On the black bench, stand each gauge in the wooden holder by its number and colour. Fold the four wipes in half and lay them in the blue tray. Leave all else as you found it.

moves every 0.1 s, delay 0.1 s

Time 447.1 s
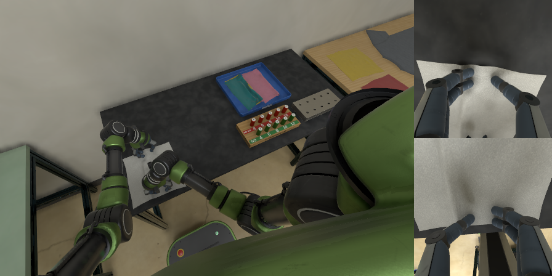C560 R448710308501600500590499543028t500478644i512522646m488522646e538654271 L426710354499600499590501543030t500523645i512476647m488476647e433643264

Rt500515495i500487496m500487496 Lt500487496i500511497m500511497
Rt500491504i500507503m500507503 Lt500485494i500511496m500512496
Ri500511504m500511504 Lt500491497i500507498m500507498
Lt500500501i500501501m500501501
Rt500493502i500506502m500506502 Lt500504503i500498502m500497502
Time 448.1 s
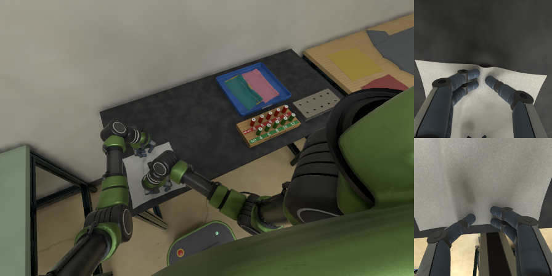C560 R448710307501600500590499543026t500478645i512521647m488521646e538654271 L426710354499600499590502543010t500512644i512486645m488485646e433643264

R501494500t500492500i500508500m500509500 L501494499t500507501i500495501m500495500
R500494499t500485500i500514500m500514500 L501493500t500516501i500486501m500486500
R499495498t500482499i500518499m500517499 L501495499500501500500t500523501i500478501m500478501
R498497498501501500500t500488500i500513500 L500497499t500523500i500478500m500478500
R497498498m500507500 L500497499
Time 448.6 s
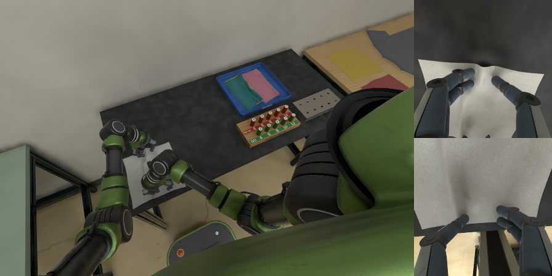C560 R448708307501600500590499543055t500463646i512535647m488535647e538654271 L426708354499600499590502543037t500528646i512474647m488473647e433643263

R497498498i500503500 L500497500500501500500m500492500
R497498498500501499500
R498498498 L501498500500502501500i500498500
R498498498500501499500 L501498499i500499500
hold
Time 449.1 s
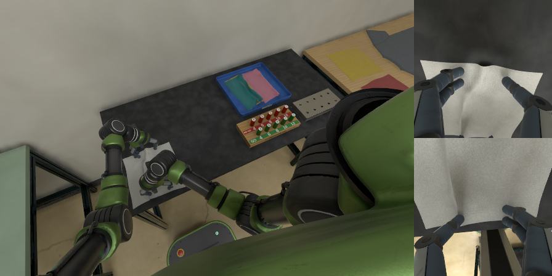C560 R447707307502600501591498542068t500457646i512542647m488542647e537654271 L426708354499600499591502542067t500543645i512459646m488458647e433643264

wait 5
L501499500
hold
hold
hold
L501500499t500495500i500505500m500505499
L501501499
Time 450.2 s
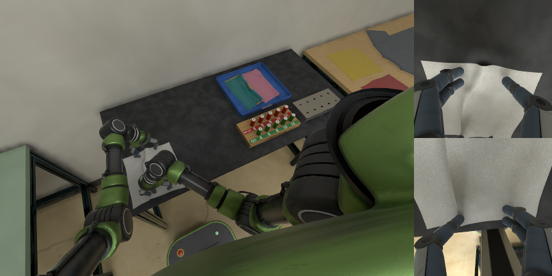C560 R447707307502600501591498541068t500457646i512542647m488542647e537654272 L426707354498600499591502541068t500543645i512458646m488458647e433643264

L502502499t500495500i500505500m500505500
L502502500t500496500
L502502500t500489498i500508499m500508499
L501502500t500497500i500503500m500503500
L501503499t500502500i500499500m500499500
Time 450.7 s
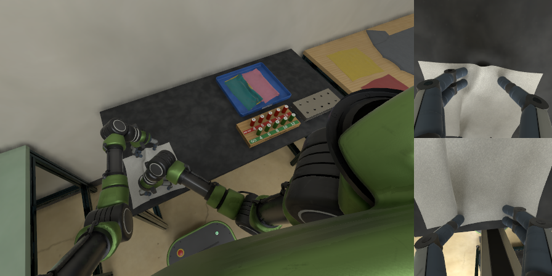C560 R447707307502600501591498541068t500457646i512542647m488542647e537654272 L427708354498600499591502541049t500532644i512467646m488467646e433643264

L501503499i500497501m500497501
L501504499t500503501
L501504499
hold
L500502499
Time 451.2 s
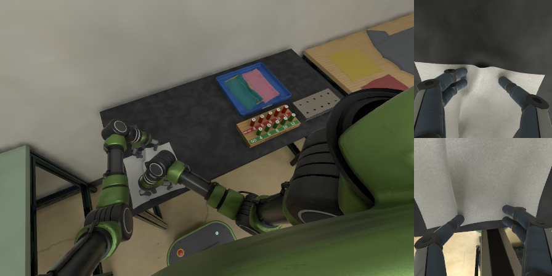C560 R447707307502600501591498541068t500457646i512542647m488542647e537654272 L427710354498600499591502541055t500536645i512464647m488464647e433643264

L500502499500500500500
hold
hold
Lt500498500i500503500m500503500
Lt500492499i500506499m500506499
Lt500484497i500512498m500512498
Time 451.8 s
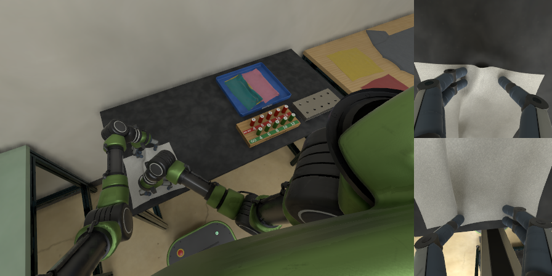C560 R446707307502600501591498541068t500457646i512542647m488542647e537654272 L427710354498600499591502541054t500536645i512464647m488465647e433643265

Lt500479495i500517497m500515497
Lt500485497i500512498m500511498
Lt500494499i500509499
Lt500501501i500503500m500501500
Lt500507503i500498501m500496502
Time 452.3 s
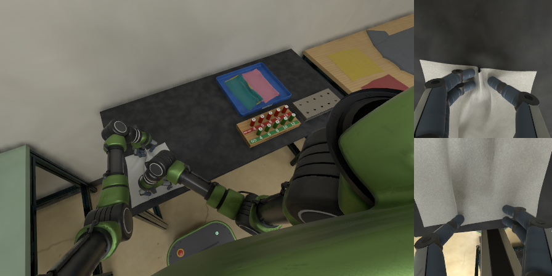C560 R447707307502600501591498541068t500457646i512542647m488542647e537654272 L427710354498600499591502541020t500517642i512478645m488480644e433643264

Lt500512503i500493501m500491502
Lt500512503i500492502m500491502
Lt500512502i500492501m500491501
Lt500511502i500494501m500493501
Lt500510502i500495501m500497501
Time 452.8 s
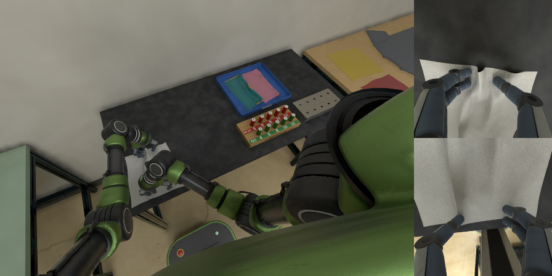C560 R447707307502600501591498541068t500457646i512542647m488542647e537654272 L427710354498600499591502541039t500527645i512471646m488471646e433643264

Lt500509501m500499500
Lt500499500i500502500m500502500
Lt500489497i500508498m500508498
Lt500480494i500515496m500514496
Lt500477492i500519495m500517495
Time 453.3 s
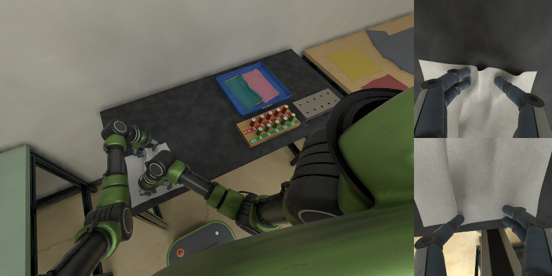C560 R446707307502600501591498541068t500457646i512542647m488542647e537654272 L427710354498600499591502541035t500525644i512471646m488473646e433643264

Lt500487496i500514497m500511497
Lt500497501i500505500m500504500
Lt500503504i500499502m500500502
Lt500509505i500495503m500495503
Lt500513504i500491503m500492503
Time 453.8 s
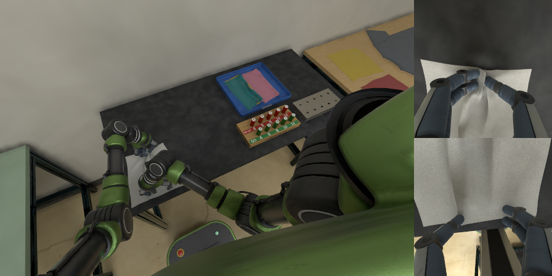C560 R447707307502600501591498541068t500457646i512542647m488542647e537654272 L427710354498600499591502541009t500511641i512485644m488485644e433643264

Lt500514503i500491502m500491502
Lt500513503i500491502m500492502
Lt500511502i500492501m500494501
Lt500510502i500494501m500496501
Lt500509502m500497501
